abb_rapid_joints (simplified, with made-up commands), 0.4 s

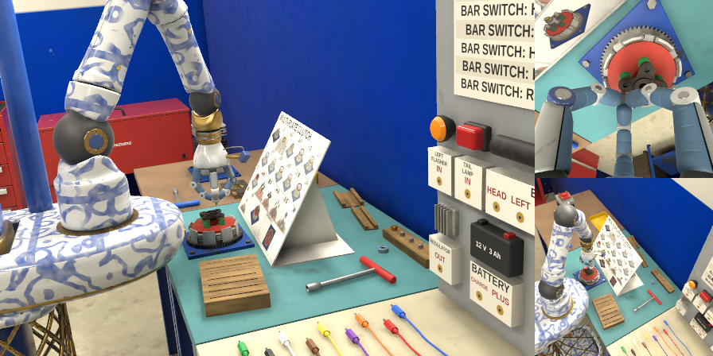R joints -25 25 13 130 -10 26 -156, 334 208 899, -1 1 -100, -93 -37 1, 5, tips 0 -11 131, 9 6 131, -9 5 131. Torso joints 576. Base. Camera 104 -1188 1355, 24 93 -28, 96 -28 -9
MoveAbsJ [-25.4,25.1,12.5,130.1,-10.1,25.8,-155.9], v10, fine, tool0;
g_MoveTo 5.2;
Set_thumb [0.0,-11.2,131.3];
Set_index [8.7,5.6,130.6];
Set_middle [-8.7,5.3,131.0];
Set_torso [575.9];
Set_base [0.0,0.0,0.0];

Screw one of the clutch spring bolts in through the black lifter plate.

MoveAbsJ [-15.2,27.6,19.0,131.1,-6.0,22.3,-164.1], v150, fine, tool0;
g_MoveTo 0.0;
Set_thumb [0.0,-5.6,127.5];
Set_index [-0.4,1.3,123.5];
Set_middle [-0.7,1.2,125.8];
Set_base [0.1,0.1,0.0];
